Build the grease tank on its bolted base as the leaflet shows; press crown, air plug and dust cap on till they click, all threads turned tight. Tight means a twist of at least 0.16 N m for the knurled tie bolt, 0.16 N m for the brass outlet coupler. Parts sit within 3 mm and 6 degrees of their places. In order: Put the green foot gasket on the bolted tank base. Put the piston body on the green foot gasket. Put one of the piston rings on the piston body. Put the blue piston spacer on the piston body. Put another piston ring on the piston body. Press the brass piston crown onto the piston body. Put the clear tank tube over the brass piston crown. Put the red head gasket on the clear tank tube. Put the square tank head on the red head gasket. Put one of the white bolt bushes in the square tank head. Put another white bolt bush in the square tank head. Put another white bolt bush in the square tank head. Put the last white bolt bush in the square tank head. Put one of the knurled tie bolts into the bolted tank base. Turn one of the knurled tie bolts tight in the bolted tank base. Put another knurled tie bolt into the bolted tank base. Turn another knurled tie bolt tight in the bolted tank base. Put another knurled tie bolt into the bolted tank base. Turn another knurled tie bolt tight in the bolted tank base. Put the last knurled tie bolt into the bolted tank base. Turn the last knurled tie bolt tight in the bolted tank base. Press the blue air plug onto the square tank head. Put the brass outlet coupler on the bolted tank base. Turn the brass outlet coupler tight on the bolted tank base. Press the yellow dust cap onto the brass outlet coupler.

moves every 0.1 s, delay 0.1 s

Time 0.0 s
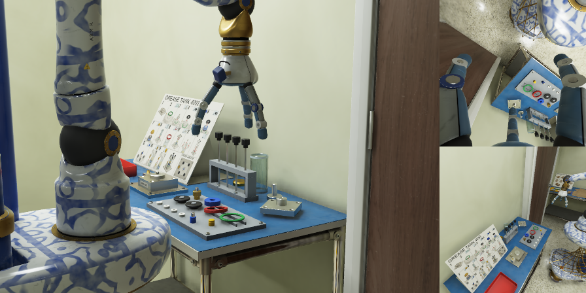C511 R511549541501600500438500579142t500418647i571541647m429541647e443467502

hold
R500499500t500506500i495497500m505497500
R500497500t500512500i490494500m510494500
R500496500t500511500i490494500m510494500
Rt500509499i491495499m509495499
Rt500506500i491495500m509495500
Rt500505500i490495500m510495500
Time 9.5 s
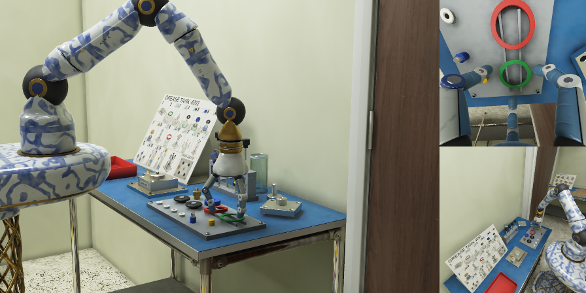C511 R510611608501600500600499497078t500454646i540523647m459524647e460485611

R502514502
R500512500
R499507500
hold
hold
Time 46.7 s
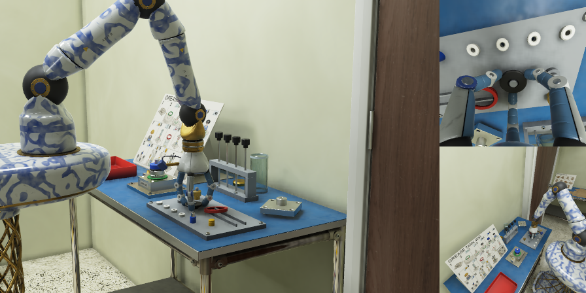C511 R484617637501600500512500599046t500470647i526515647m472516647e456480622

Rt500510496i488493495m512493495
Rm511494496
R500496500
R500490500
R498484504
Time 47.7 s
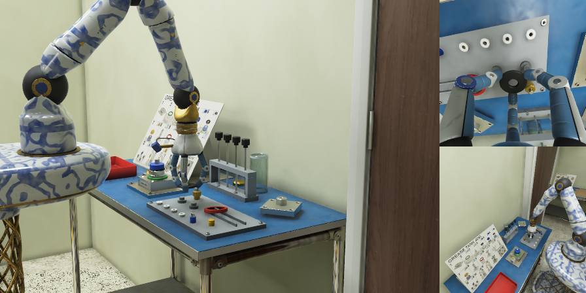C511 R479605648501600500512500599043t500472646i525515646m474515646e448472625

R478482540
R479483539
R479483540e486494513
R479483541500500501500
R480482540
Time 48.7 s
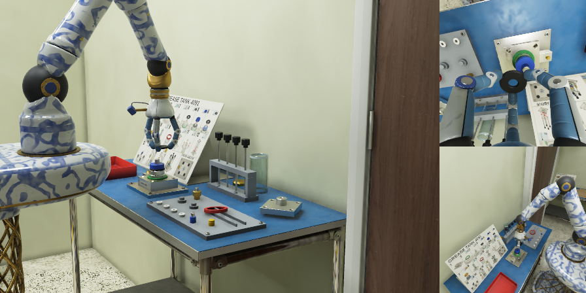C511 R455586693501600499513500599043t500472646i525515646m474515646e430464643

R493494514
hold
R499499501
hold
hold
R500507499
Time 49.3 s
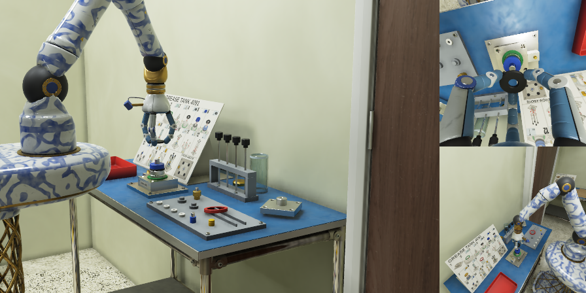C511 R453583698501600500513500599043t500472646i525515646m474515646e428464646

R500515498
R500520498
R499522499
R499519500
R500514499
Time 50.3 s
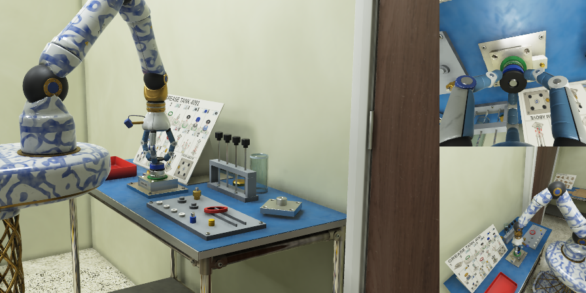C511 R453597697500600500512500599043t500472646i525515646m474515646e434470652

hold
R500503500
R500506500
R500507500
R500506499
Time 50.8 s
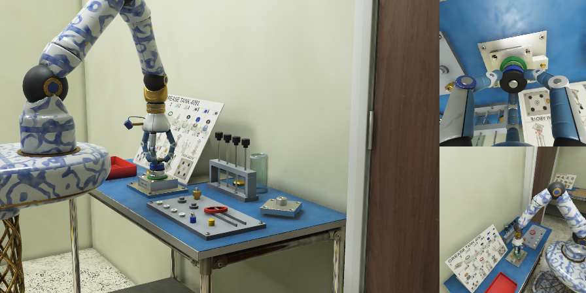C511 R453599697500600500512500599043t500472646i525515646m474516646e434471653

R500503499
R499501500
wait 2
Rt500508498i489494496m511494497
Rt500499501i497498500m503498500
Rt500480506i514508505m487507505
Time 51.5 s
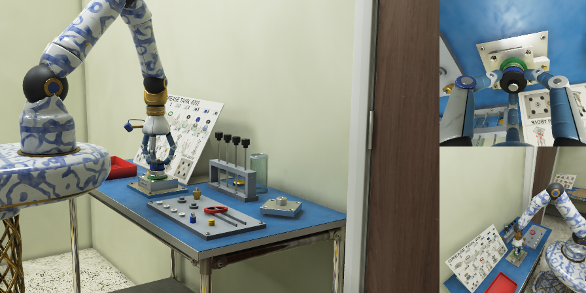C511 R453600697500600500512500599043t500472646i525515646m474516646e435472654

Rt500462505i534519504m467519504
Rt500455499i540523500m461522500
Rt500467495i530517496
Rt500482495i518510495m483510495
Rt500492498
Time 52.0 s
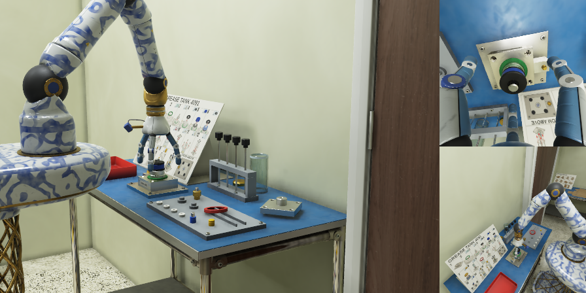C511 R452600697500600500512500599135t500423648i565537649m435538649e434472654

hold
Rt500497499
R500498500t500506500i498499500m502498500
R500491500t500512500i493496500m507495500
R500483500t500512500i490494500m510494500
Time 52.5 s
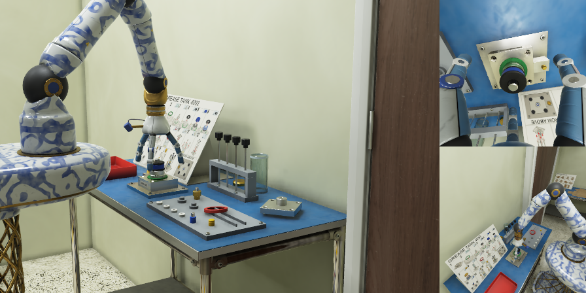C511 R452600697500600500512500599142t500421647i569540647m431540647e434472654

R501476499500503500500t500509500i490495500m509495500
R504471500500508500500t500506500i491495500m509495500
R512466500500515500500t500505500i490495500m509495500
R523464500500522501500t500505500i491495500m509495500
R534470500500525501500t500506500i491495500m509495500
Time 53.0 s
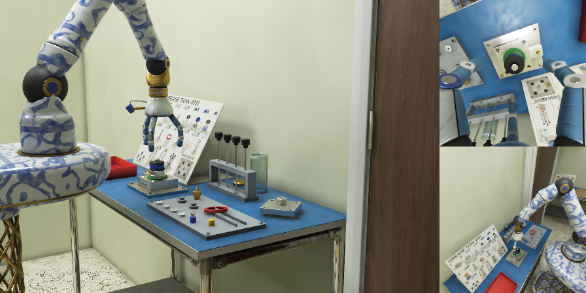C511 R456584697501600500530499596110t500435647i554531647m446531647e429465647

R544478500500525500500t500507500i490494500m510494500
R549486501500525500500t500508500i490494500m510494500
R550490503500526500500t500508499i490494498m510494498
R550491507500526500500t500508500i490494494m510494494
R548491512500525499500t500508499i491495491m509495491
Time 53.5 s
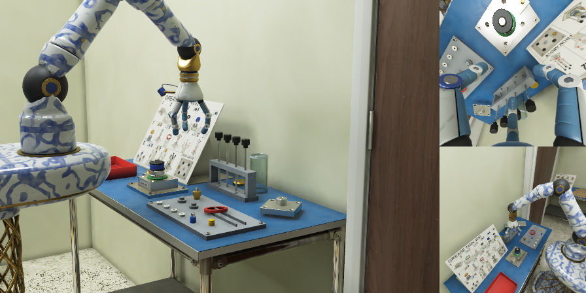C511 R481574698500600500572500570080t500446647i539523646m461523646e434468646

R547491517500525499500t500508500i495497494m505497494
R545491521500526499500t500511494i498499496m502499496
R544495524500526499500t500510494i499500500m501500500
R542502526501526499500t500503501i495497498m505497498
R535518523501525499500t500499500i500500499m500500499
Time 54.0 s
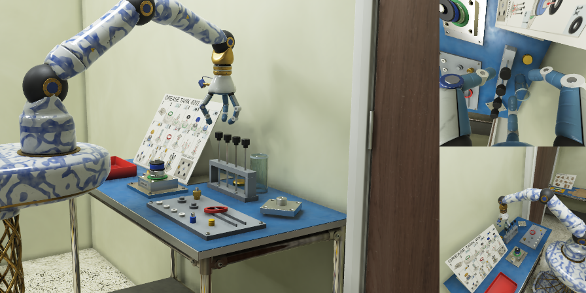C511 R507569709500600500596500527059t500461642i532518638m468518638e446483656

R527533517500525499500t500503496i501500500m499500500
R515543510500522498500t500505496i499499500m501499500
R506549505501517498500t500502497i501501501m499501501
R501552501501510499500t500500498
R500559499
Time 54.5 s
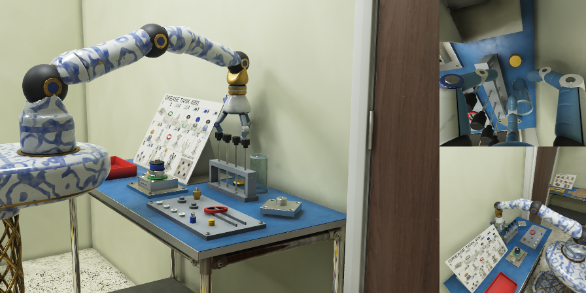C511 R517589715500600502599500486055t500464640i530518638m470518638e454506665

R500551501i501500500m499500500
R499546500
R499536500
R500524500500500499500
R500512500
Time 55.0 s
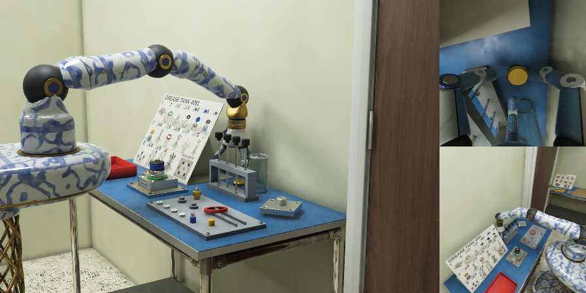C511 R517614715501600501599499486057t500463638i531518638m468518638e457520668

hold
hold
hold
hold
R504504499500499500500
R507509499500497500500
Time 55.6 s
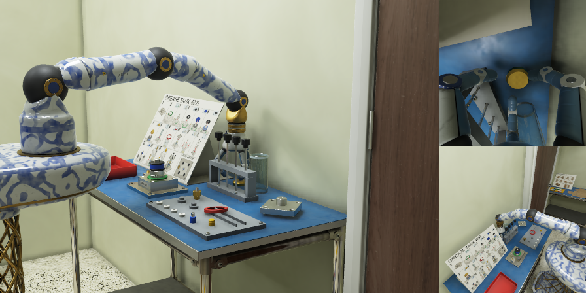C511 R517616715502600501599499486057t500463638i531518638m468518638e457522668

R506513499
R503514499500499499500
R501513500500499499500
R500510500
R500506500
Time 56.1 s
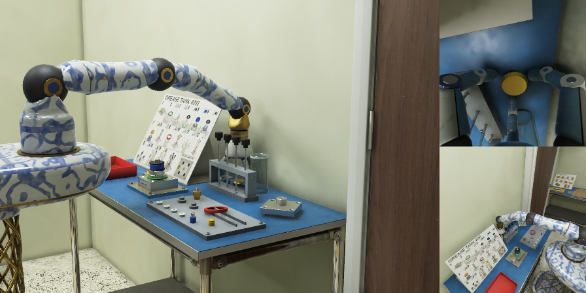C511 R519622715502600500599498489057t500463638i531518638m468518638e458531668

hold
hold
Rt500504497i496498495m505498496
Rt500505495m505498495
Rt500505496i496498496
Ri501500500m503498498
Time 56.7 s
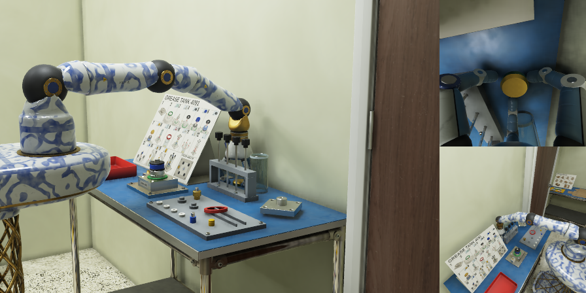C511 R519623715502600500599498489050t500466634i528516634m472516634e458532668

Ri501501501m504497500
Rt500501500m504497500
Rt500503500m500500499
R500501500t500503500m499501500
Rt500503500
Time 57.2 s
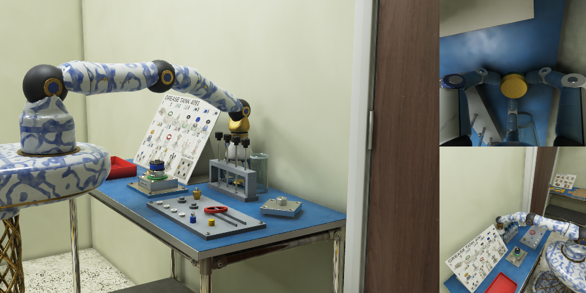C511 R519624715502600501599498489045t500470633i528516633m474515633e458531668

hold
Rt500505498i494497498m506497497
Rt500509496i488494495m512493494
Rt500512495i484491492m516491491
Rt500511495
R499495500
R498486500
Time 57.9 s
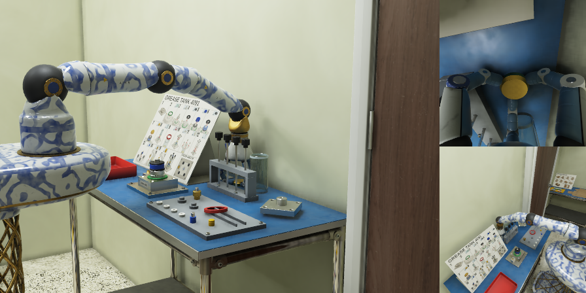C511 R519624715502600501599498489041t500474632i527515633m476514632e458532668

R497473500
R496460500
R496452500
R498447500
R499445500
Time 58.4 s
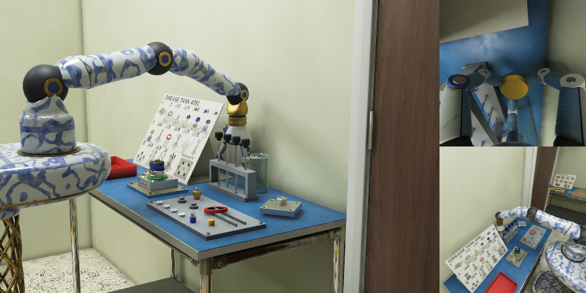C511 R518607715502600501599498489041t500474632i527515633m476514632e456516668

R499445500
R493447499500499501500
R482451496500497501500
R469462492500496500500e480451486
R457477489500495500500
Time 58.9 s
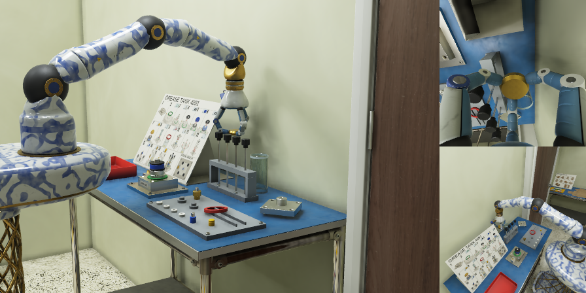C511 R514579714502600501600498491041t500474632i527515633m476514632e451497664

R451491487499495501500m514493493
R448499486499495501500
R447502485499495500500
R447503485499495500500
R448504486499495501500
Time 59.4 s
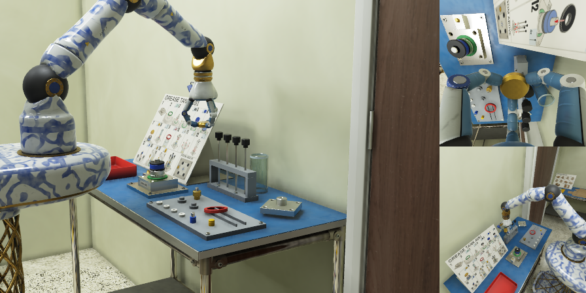C511 R487574707503600501600497501041t500474632i527515633m476514632e435473656

R448504486499495501500
R450507486500495501500
R452514487500495501500
R464519490499496501500
R479521494499497501500
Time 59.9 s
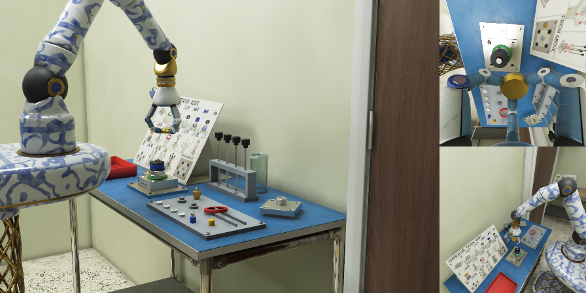C511 R462578700503600502600497509041t500474632i527515633m476514632e421463650

R491515498500498501500
R498506499m515494493
hold
R500499500
hold
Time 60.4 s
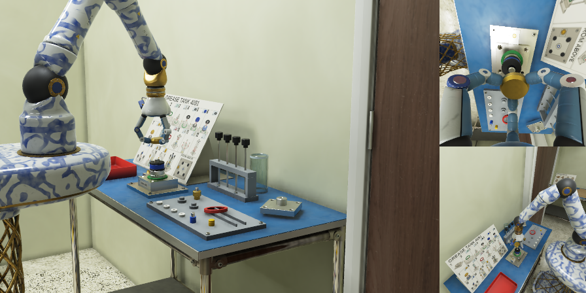C511 R453585698502600501599498513041t500474632i527515633m476514632e421463652

R499503500
R498509499
R497516499
R497522499
R499522499
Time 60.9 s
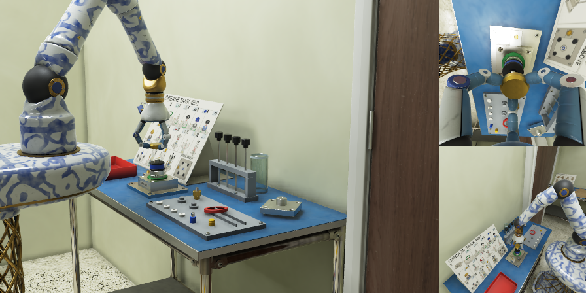C511 R452591698501600501599499513041t500474632i527515633m476514632e423465654

R500516499
R499511499
R499508500
R500505500t500510494i485493493
R500502500
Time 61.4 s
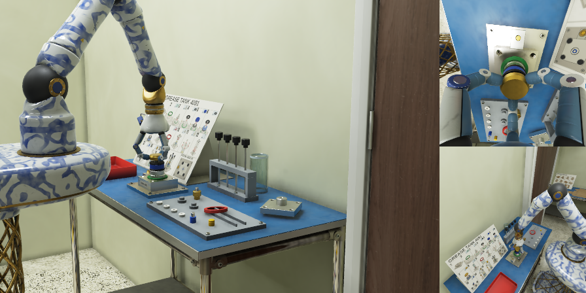C511 R452599697501600501599498513040t500474632i527515633m476514632e426469658

hold
hold
hold
hold
R500503500t500512493i482491490m517492490
R500507500t500517489i475487484m524488484
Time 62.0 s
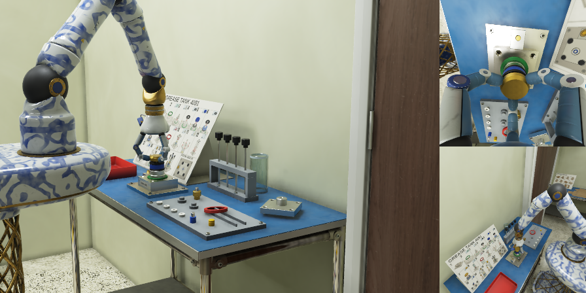C511 R452600697501600501599498513041t500474632i527516633m476514632e426470659

R500509500i475486483m525488483
R500510500t500517490
R500509500i475486485m524488485
Rt500516492i476486486m523487486
R500504500
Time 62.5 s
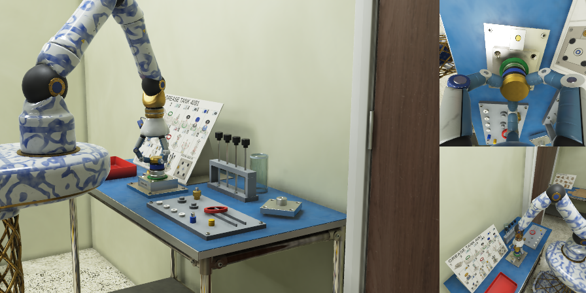C511 R452602697502600502599498513039t500476630i527515631m476514630e427471660

R500502500
R499500500
R499499500
hold
hold
Rt500510495i478487489m522488488
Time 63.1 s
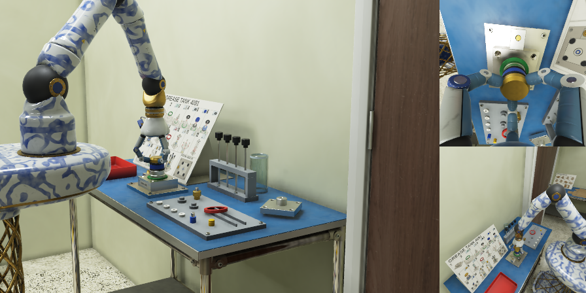C511 R452601697502600502599498514039t500476631i526515631m476513630e427471660

Rt500503506i490494505m510495505
Rt500475518i515509518m483510519
Rt500455516i537522515m461524516
Rt500451508i541524507m456526507
Ri529517499
Rt500484497i514508497m485509497
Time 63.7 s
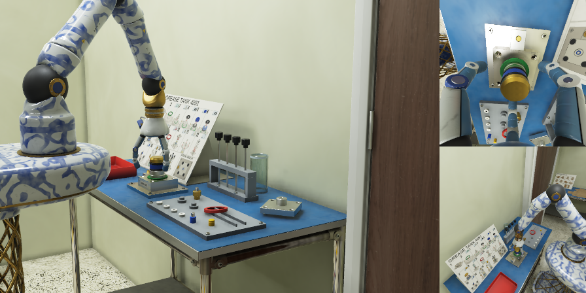C511 R452601698501600501599498514115t500435649i557533650m444532650e427471660

Rt500493498
Rt500496499
Rt500497500
Rt500499500
R500495500t500509500i496498500m505497500
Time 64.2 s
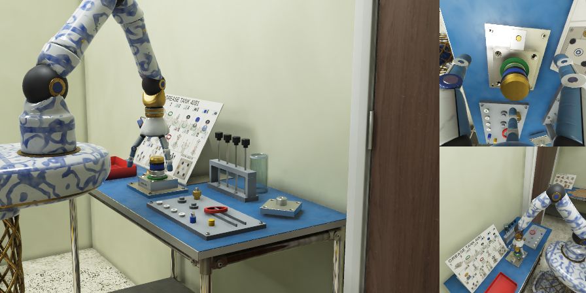C511 R452601697501600501599498514142t500418646i571541647m429541647e427471660

R500486500t500513500i491495500m510494500
R500477500t500511500i490495500m509494500
R500471500t500508499i491495499m508495499
R501463500t500506500i491495499m509495499
R502454500t500505500i491494500m509495500
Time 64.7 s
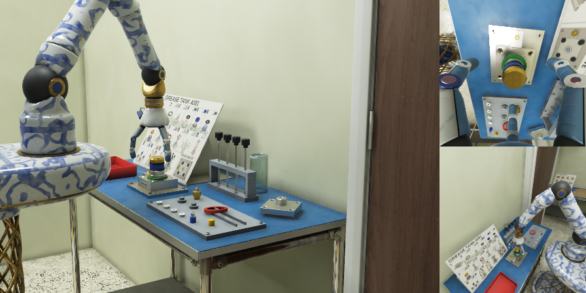C511 R452592697502600502599498513123t500431647i560535647m439535647e423466655

R509451500t500505500i490494500m510495500
R520454499t500506500i489494500m510494500
R533464499t500507500i490494500m510494500
R545478498t500508500i490494500m510494500
R551491497t500508500i496497500m509495500
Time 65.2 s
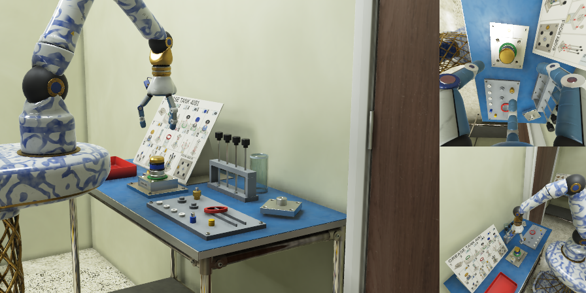C511 R460568697502600502599498513094t500441647i545526647m454526647e418459644

R555497497t500508500i496498500m504498500
R554500497t500508500i497498500m503498500
R554502497t500509500m502499500
R555502497t500507499i490494498m511494498
R554502496t500501500i499499500m501499500
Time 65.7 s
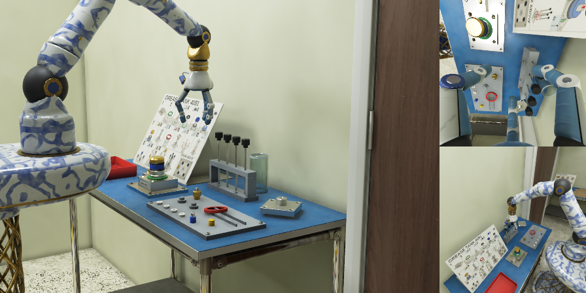C511 R490565695501600501599499513074t500453647i538522647m462522647e433468648

R554502496t500504499i496498499m504498499
R554502497501499499500t500501501i503502501m496502501
R553506497t500501500
R551514497
R542526497
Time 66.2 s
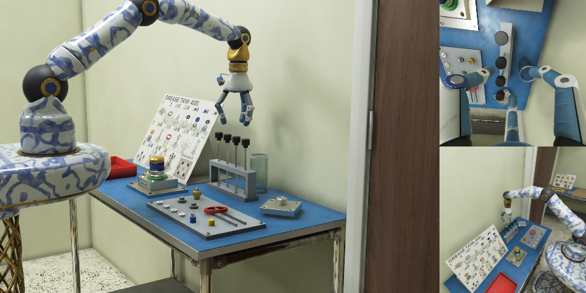C511 R520567693500600501599499514066t500458647i535520646m465520647e452487652

R529539498
R517540499
R507531500
R501520500
R500509501
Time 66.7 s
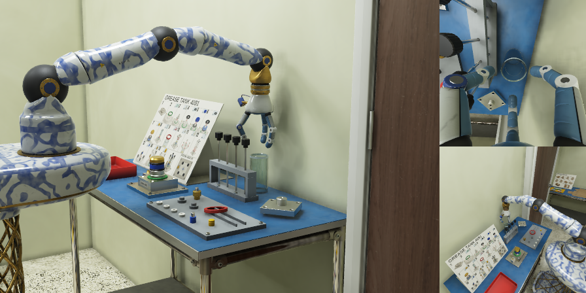C511 R534584692501600501599499514068t500457646i536521647m464521647e463508654

hold
hold
hold
hold
R499505501500501500500
R498511502
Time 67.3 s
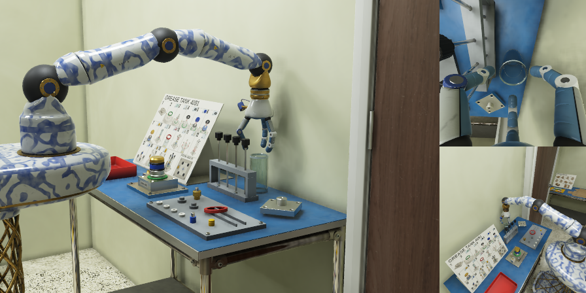C511 R534586692502600501599498514068t500457646i536521647m464521647e463509654

R498515501
R499516500
R500514500
R500511500
R500505500
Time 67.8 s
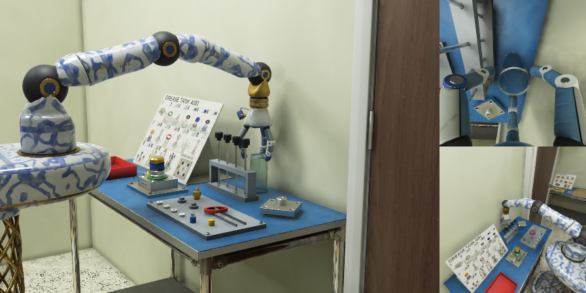C511 R533594693501600501599499513068t500457646i536521647m464521647e463512655

R500501500
hold
hold
Rt500505500i495498500m505497500
hold
Rt500505500i495497500
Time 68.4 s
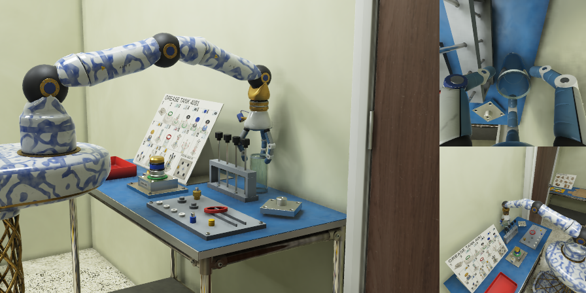C511 R533595693502600501599498513064t500460646i534520647m466520647e463512655

Rt500505500i496497500m505497500
Rt500505500i496497500m505497500
Rt500504501i499500500m501500500
Rt500499500i498500499m502499499
Rt500508498i488493496m513493496
Rt500516494i478487491m523487490
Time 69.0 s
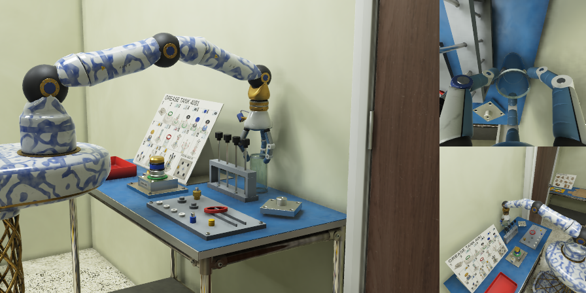C511 R533595693502600501599498513056t500465647i531518647m468518647e463512655

Rt500523491i471483486m529484486
R500495500i472484487
R500487500t500521492
R500475500
R500462500
